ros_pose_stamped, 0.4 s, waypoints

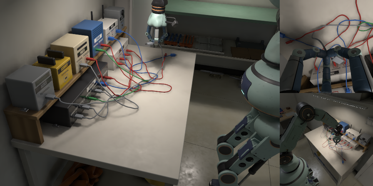R 514 -74 136, 0 0 -100, 76 65 0, 0, tips 0 -6 132, 9 3 132, -4 3 133. Base. Camera 336 1033 565, 18 -82 -54, -97 -24 4
pose: {position: {x: 0.5138, y: -0.0744, z: 0.1362}, orientation: {x: 0.421, y: 0.907, z: -0.002, w: 0.000}}
gripper: {position: 0.0000}
thumb: {thumb_x: 0.0000, thumb_y: -0.0065, thumb_z: 0.1318}
index: {index_x: 0.0087, index_y: 0.0034, index_z: 0.1324}
middle: {middle_x: -0.0037, middle_y: 0.0028, middle_z: 0.1325}
base: {forward: 0.0000, left: 0.0000, turn_left: 0.000}

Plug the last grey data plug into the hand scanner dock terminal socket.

pose: {position: {x: 0.5139, y: -0.0749, z: 0.1364}, orientation: {x: 0.421, y: 0.907, z: -0.002, w: 0.000}}
gripper: {position: 0.0010}
thumb: {thumb_x: 0.0000, thumb_y: 0.0040, thumb_z: 0.1242}
index: {index_x: -0.0067, index_y: -0.0042, index_z: 0.1198}
middle: {middle_x: 0.0115, middle_y: -0.0069, middle_z: 0.1188}
base: {forward: 0.0000, left: 0.0110, turn_left: -0.001}
